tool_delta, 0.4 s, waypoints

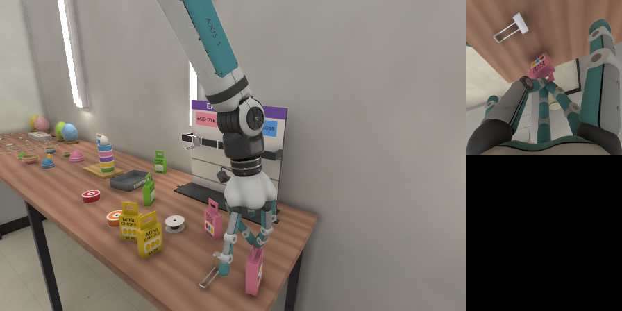R 58 302 402, 17 98 -5, 93 -17 -31, 0, tips 0 -6 146, 99 -32 140, 6 7 147, -6 7 148, -99 -32 140. Base. Camera 422, 1 29 96, 100 -4 0

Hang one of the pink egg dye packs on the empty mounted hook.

R510486451502501485499t500512492i493502504m490488491r508489492l503501502
